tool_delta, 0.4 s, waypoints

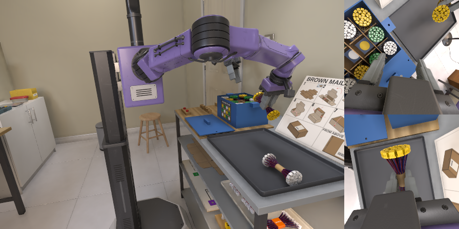R 368 224 792, -9 87 48, 98 -1 19, 17. L 319 143 1046, 10 87 -49, -60 -34 -72, 67. Base. Camera 407, -2 29 96, 100 7 0

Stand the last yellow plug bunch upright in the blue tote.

R606471512501529501491 L535572507481519497500 B500500500
